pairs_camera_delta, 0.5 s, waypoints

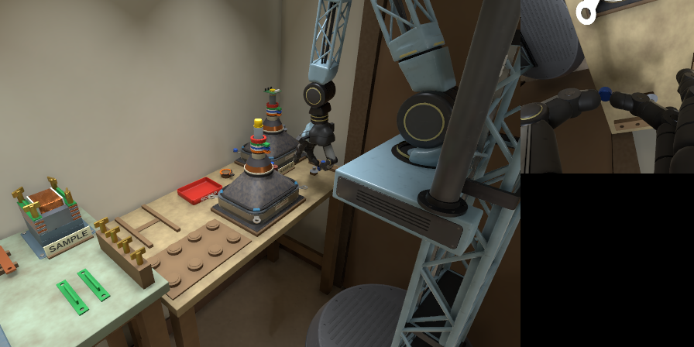R 217 -28 1202, 9 85 52, -54 -40 74, 10, tips 0 -20 159, 30 98 175, 0 13 160, -30 98 176. Camera 646, -1 -88 -48

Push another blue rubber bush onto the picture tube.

position x=-59 y=+30 z=-65 rotation rx=-0.2 ry=+7.4 rz=+3.8 grip=-10 thumb thumb_x=+0 thumb_y=+8 thumb_z=-4 index index_x=+0 index_y=+0 index_z=+0 middle middle_x=+0 middle_y=-13 middle_z=-7 ring ring_x=+0 ring_y=+0 ring_z=+0
